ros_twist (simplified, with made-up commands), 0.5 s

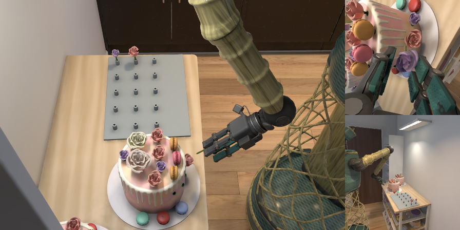R 554 -155 167, 67 -32 -67, -56 38 -74, 32. Camera 1009 277 1169, -34 -49 -80, -82 58 0

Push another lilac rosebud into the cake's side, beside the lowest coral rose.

twist: {linear: {x: 0.047, y: 0.070, z: -0.078}, angular: {x: -0.12, y: -0.18, z: -0.02}}
gripper: {position: 0.032}
